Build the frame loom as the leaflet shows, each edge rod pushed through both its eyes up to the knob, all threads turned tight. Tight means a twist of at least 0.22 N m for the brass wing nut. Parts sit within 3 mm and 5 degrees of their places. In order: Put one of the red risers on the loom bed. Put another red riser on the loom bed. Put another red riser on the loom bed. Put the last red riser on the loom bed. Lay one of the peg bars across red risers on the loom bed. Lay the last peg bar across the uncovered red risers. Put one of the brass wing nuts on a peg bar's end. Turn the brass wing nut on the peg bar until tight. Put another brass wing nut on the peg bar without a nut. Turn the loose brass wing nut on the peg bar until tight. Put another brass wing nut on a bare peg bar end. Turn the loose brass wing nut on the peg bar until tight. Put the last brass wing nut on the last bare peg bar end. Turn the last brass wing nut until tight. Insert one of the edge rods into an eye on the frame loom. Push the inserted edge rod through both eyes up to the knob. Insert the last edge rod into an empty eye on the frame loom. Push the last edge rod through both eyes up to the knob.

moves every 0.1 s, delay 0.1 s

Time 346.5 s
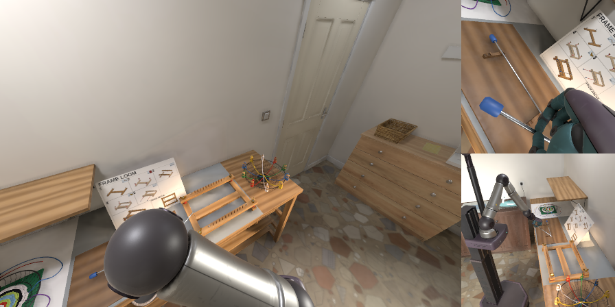C538 R428690315503600500413502550000t517538606i519552608m507545563r490543556l478541551e477557276

R575499510498483500500e533487544
R575499510498483500500e533491542
R575500511498483500500
R575500511498483500500
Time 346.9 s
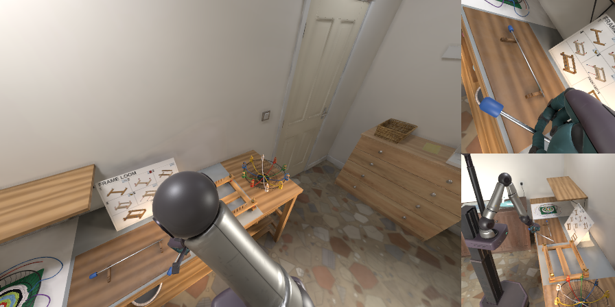C538 R452690318503600499405503532000t517538606i519552608m507545563r490543556l478541551e487553289

R575500510498483500500t503517490i504483486
R575500510498483500500e526502534
R575499510498483500500e524505532
R575500510498483500500e522508532
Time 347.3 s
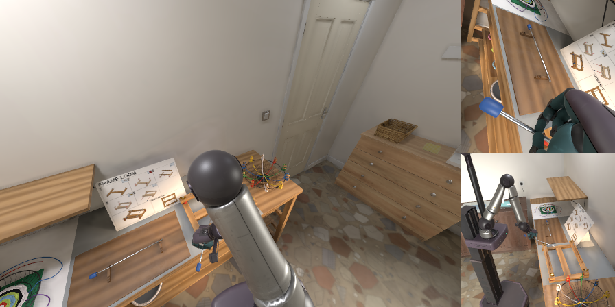C538 R475690322502600498401503514000t517538606i519552608m507545563r490543556l478541551e496553301

R575499510498483500500e522510532
R576500510498483500500
R576499510498483500500
R576500511498483500500
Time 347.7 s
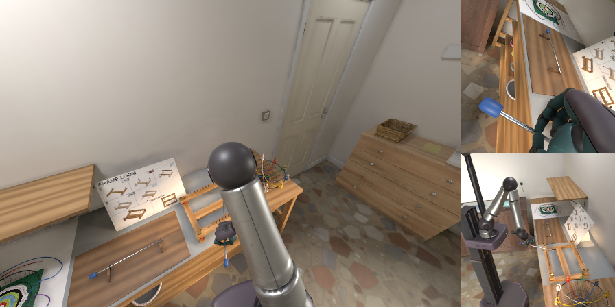C538 R499690325502600497400502495000t517538606i519552608m507545563r490543556l478541551e503557312

R575499511498483500500
R575500511498483500500
R575500511498483499500
R575500511499483499500
